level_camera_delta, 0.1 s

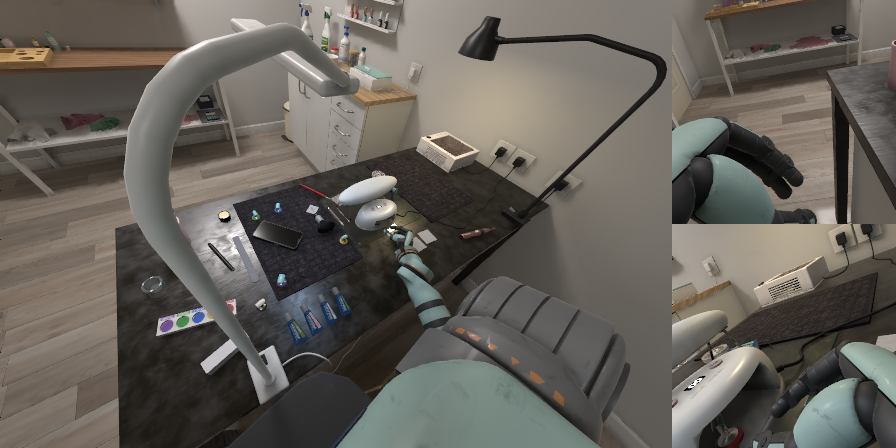R 240 549 488, -56 34 76, 80 0 59, 7, tips 13 25 105, 13 53 105, 6 37 62. L -458 462 -24, 37 82 44, 76 0 -64, 17, tips 13 -24 104, 20 -54 105, 6 -54 106. Base. Head -40 41. Camera 579, 8 74 67, 99 -11 0

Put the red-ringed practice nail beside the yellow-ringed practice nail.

R495501507500500500499t500500500i500500500m500500500 L500500500500500500501t500500500m500499499 B500500500 E501500
